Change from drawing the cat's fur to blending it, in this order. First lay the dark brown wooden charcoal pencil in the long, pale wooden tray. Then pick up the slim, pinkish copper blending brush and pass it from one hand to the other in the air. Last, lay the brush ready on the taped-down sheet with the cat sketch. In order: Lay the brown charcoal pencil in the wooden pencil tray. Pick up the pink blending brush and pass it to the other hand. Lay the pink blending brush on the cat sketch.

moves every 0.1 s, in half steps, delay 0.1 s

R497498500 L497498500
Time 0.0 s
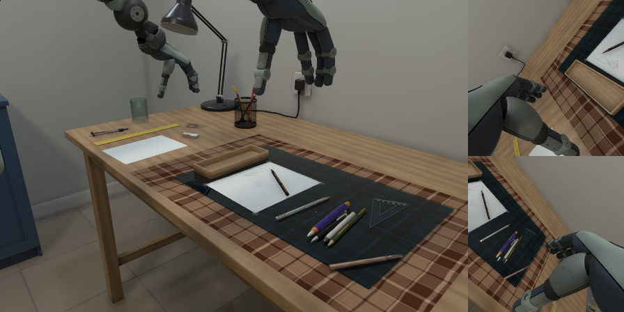C522 R518519362501600500577500564081t513490603i518589604m503590605r489590602e443448363 L467543465499600500424499436081t513510603i518411604m503411605r489410602e390456448

Lm500501500
Li498500500m500516499r500509501
Li496500500m500537488r500536496
Li496500500m501546468r502553473
Li497500500m502534463r502543457
Lr502519463
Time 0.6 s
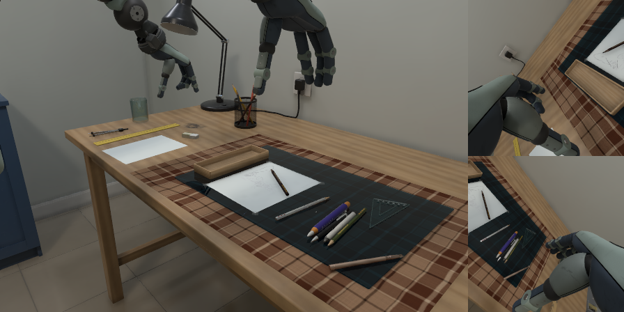C522 R518519362501600500577500564081t513490603i518589604m503590605r489590602e443448363 L467543465499600500424499436064t513510603i514411604m504456583r490458587e389456448

hold
Lm500501494r500501494
Lr500500496
Rm500499500
Ri498500500m500484499r500491501 Lr500499498
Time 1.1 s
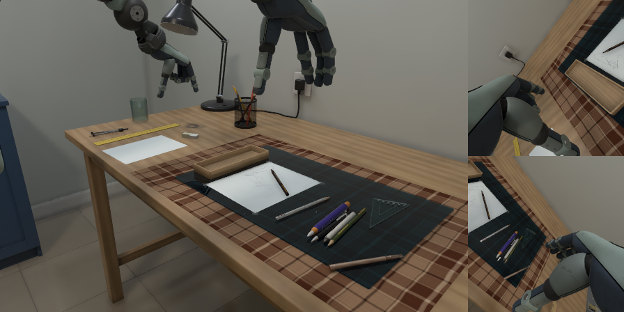C522 R518519362501600500577500564081t513490603i518589604m503590605r489590602e443448363 L467543465499600500424499436061t513511603i513411604m505463563r491467557e389456448

Ri496500500m500463488r500464495
Ri496500500m501453468r502447472
Ri497500500m502466463r502458456
Rr502482464
Rr501497483
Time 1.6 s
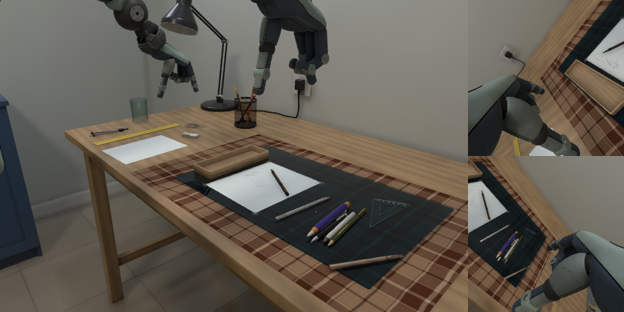C522 R518519362501600500577500564061t513490603i513589604m505538572r491534568e443448363 L467543465499600500424499436061t513511603i513411604m505464563r491466556e389456448

Rm500499494r500499494
Rm500500496r500500496
Re496494487
R499500499e490484466
Rr500500499e487480452
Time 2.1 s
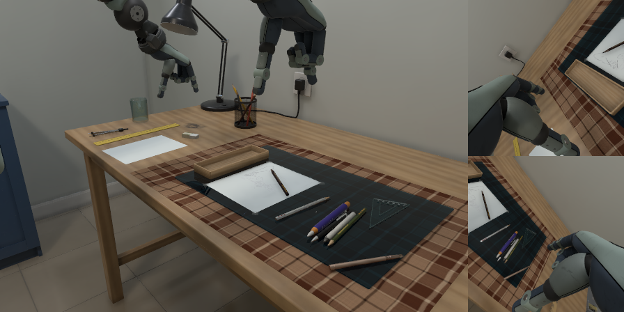C522 R518519362501600500577500564061t513489603i513589604m505537563r491534556e442448361 L467543465499600500424499436061t513511603i513411604m505464563r491466556e389456448

Re486480444
Re489484450
R498504510500502500500t500503501i500497501e496492476
R501516527500504500500t500507501i500494501e504502510
R503530544500508500500t500509499i500491498
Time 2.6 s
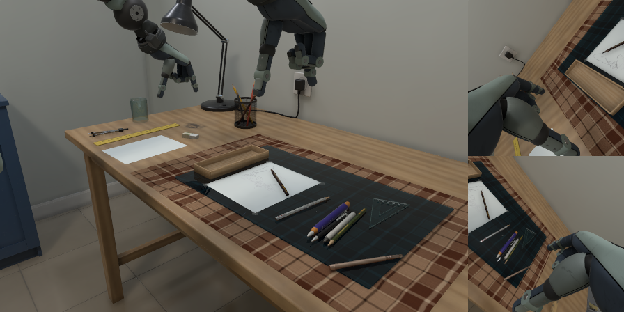C522 R518520363501600500578499563058t513491604i513587604m505537563r491534556e439443349 L467543464499600500423499436061t513511603i513411604m505464563r491466556e389456448

R505540558500512500500t500510494i500490493
R505548569500514500500t500510489i500491489
R506552574499514499500t500510488i500491489
R508554575499514499500t500510492i500491493
R508558578501516499500t501511496i501491497e521528546
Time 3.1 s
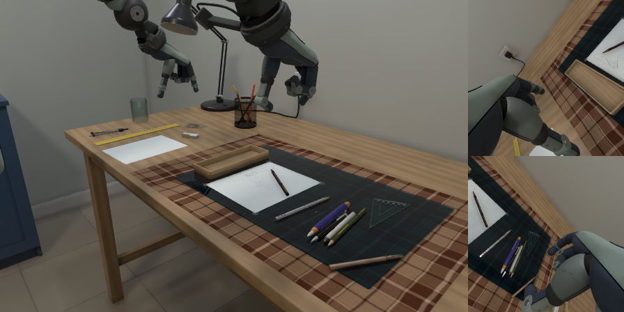C522 R521533381501600499584500554033t513508593i513570593m505537563r491534556e442448363 L467543465499600500424499436061t513511603i513411604m505464563r491466556e390456448

R508560578501516499500t501510498i501490499e529520522
R508560575500514500500t501510499e538522517
R508560575500514500500i501495500e543528520
R508560575501516499500t500501500i500499500e550532521
R508560572501516499500t500499499i501494498m500500499r500500499e552540525
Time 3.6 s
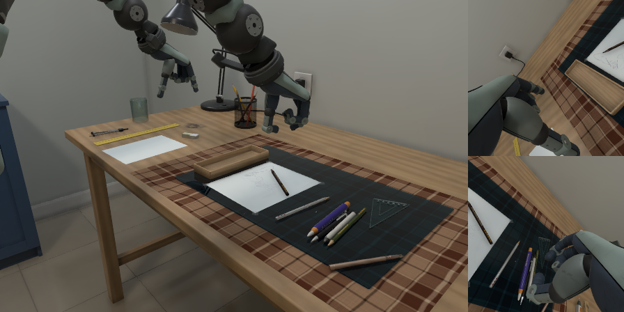C522 R524550403500600500591500541013t514522590i514558591m505537563r491534556e450455371 L467543465499600500423499436061t513511603i513411604m505464563r491466556e389456448

R508562572499516499500t500496500i500499500m500500499r501500500e544552541 L499500499
R508566572499514499500t500500501i500499501m501500500r500500501e541562546
R508566570501514499500t500502500i500498500m500500501r500500501e534568548
R507570565501516499500t501512496i502489495m500500498r500500498e533578546
R507572562500514500500t500502500i500500501m499500500r500500499e530584543
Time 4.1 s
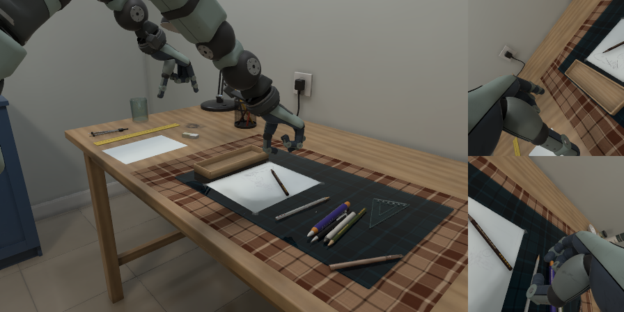C522 R527568423500600500596500527011t514522590i515554591m505537562r492534556e462470381 L467543465499600500424499436061t513511603i513411604m505464563r491466556e390455448

R506570555500514500500i499504502m500500501e521586543
R503566544500512497500r500500501e516580534
R502556528500508497500e518570522
R501544513e517550509
R500526503
